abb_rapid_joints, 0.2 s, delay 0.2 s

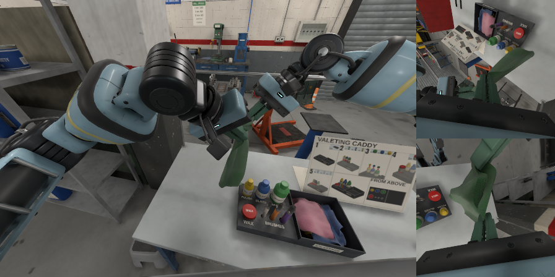R joints 112 49 -84 101 -61 73 -110, 454 -142 1243, 10 58 -81, 26 77 58, 4. L joints 95 14 -61 116 74 -79 92, 360 -97 1255, 31 -64 -70, 25 77 -59, 4. Torso joints 518. Base. Camera 96 -3 1455, 79 -4 -62, -5 -100 0
T_ROB_R: MoveAbsJ [111.8,49.2,-83.5,100.7,-61.1,72.7,-109.6], vmax, fine, tool0;
T_ROB_R: g_MoveTo 4.0;
T_ROB_L: MoveAbsJ [95.0,14.4,-61.5,116.3,73.6,-79.1,91.9], vmax, fine, tool0;
T_ROB_L: g_MoveTo 3.6;
Set_torso [518.2];
Set_base [0.0,0.0,0.0];

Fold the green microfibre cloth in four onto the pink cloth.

T_ROB_R: MoveAbsJ [111.7,49.3,-83.5,100.7,-61.2,72.7,-109.7], vmax, fine, tool0;
T_ROB_L: MoveAbsJ [95.0,14.4,-61.5,116.4,73.5,-79.1,92.0], vmax, fine, tool0;
T_ROB_L: g_MoveTo 3.7;
Set_base [-9.2,-59.9,-2.5];
